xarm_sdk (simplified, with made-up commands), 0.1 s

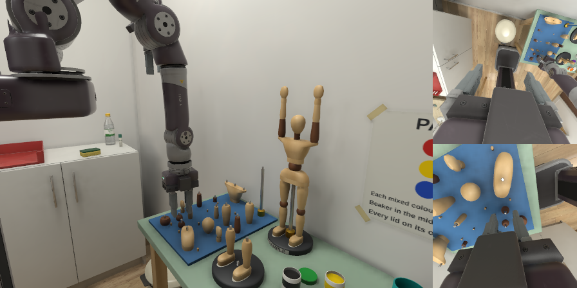R 328 -192 64, -1 -1 -100, -98 18 0, 34. L 401 105 490, 0 0 -100, 0 -100 0, 94. Base. Camera 24 -757 400, 60 77 -21, 79 -61 0
right.set_servo_cartesian([328.0, -192.5, 64.1, 179.8, -0.4, -100.2])
right.set_gripper_position(310)
left.set_servo_cartesian([400.7, 104.7, 490.1, -180.0, 0.1, 0.0])
left.set_gripper_position(850)
base.move(0.0, 0.0, 0.0)

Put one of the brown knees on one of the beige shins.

right.set_servo_cartesian([327.4, -191.6, 58.2, 179.9, -0.1, -100.2])
left.set_servo_cartesian([400.9, 103.8, 490.1, -180.0, 0.2, 0.0])
base.move(-0.2, -0.1, 0.0)
